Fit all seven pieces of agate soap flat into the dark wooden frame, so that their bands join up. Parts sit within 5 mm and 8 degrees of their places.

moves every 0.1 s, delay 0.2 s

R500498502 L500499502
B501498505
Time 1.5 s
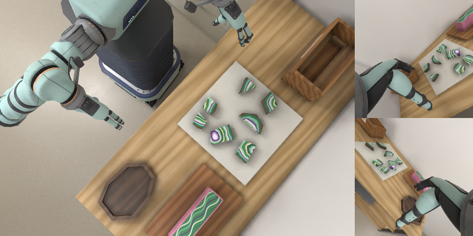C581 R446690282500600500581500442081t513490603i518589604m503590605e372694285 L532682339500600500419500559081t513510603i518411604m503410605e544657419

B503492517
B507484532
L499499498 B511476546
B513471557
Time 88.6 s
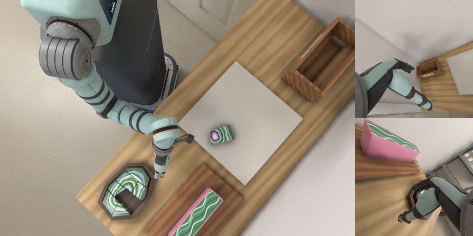C581 R490738250499600499482499402068t512499605i518579606m503580605e436735296 L549636353500600500402500520081t513510603i518411604m503410605e510604430

R557499528501480499500e525491485
R557499529501481499500e527488483
R555500528501482499500e529486484
R551503526501484499500e528485485
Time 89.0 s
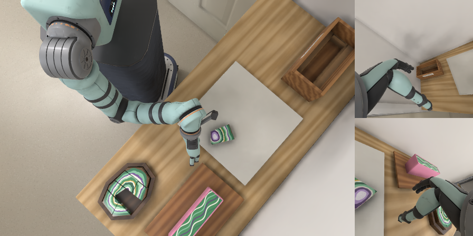C581 R519738264499600499516500401068t512499605i518579606m503580605e448731291 L549636353500600500402500520081t513510603i518411604m503410605e510604430

R545506523500487499500e525485487
R531509516500491499500e516489489
R516511508501495499500e506494490
R505508503
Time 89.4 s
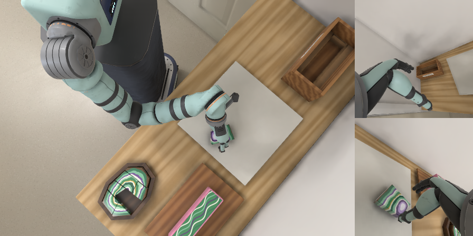C581 R535741272499600499531499405068t512499605i518579606m503580605e459725287 L550636353500600500402499520081t513510603i518411604m503410605e510604430

hold
hold
hold
hold
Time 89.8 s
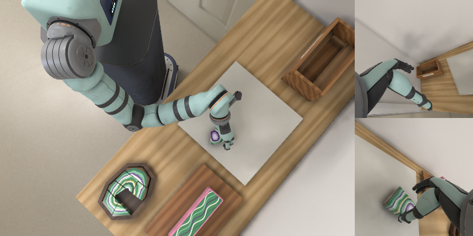C581 R536744273500600500533500405068t512499605i518579606m503580605e459725285 L549636353500600500402500520081t513510603i518411604m503410605e510604430

R500506501
R500514501
R499515501
R498513500
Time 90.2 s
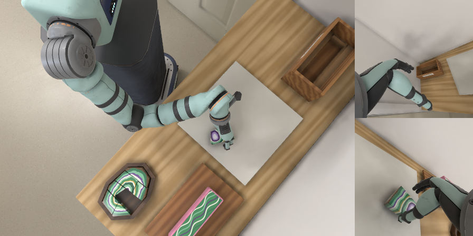C581 R537747273500600500533500405068t512499605i518579606m503580605e458725285 L549636353499600500402499520081t513510603i518411604m503410605e510604430

R499507500
hold
hold
R499498501
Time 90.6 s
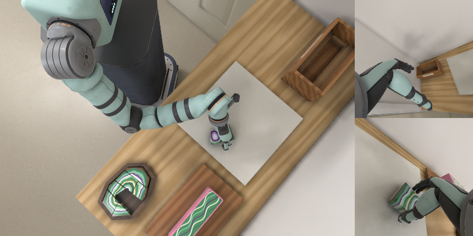C581 R536751273500600500533500405068t512499605i518579606m503580605e457725284 L549636353500600500402499520081t513510603i518411604m503410605e510604430

Rt500502500i500498500m500497500
Rt500508500i500493500m500491500
Rt500506500i500497500m500496500
Rt500505500i500498500
Rt500501500i500499500m500498500
Rt500504500i500496500m500495500
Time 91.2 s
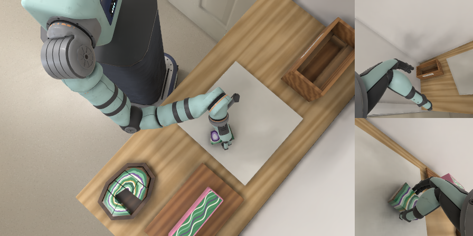C581 R536751273500600500533500405057t513505605i518575606m503575605e457725284 L549636353500600500402499520081t513510603i518411604m503410605e510604430

Rt500504500
Rt500504500i500496500m500496500
Rt501500500i500501500m501500500
Rt500505500i500497500m500499500
Rt500511499i500494499m500497499
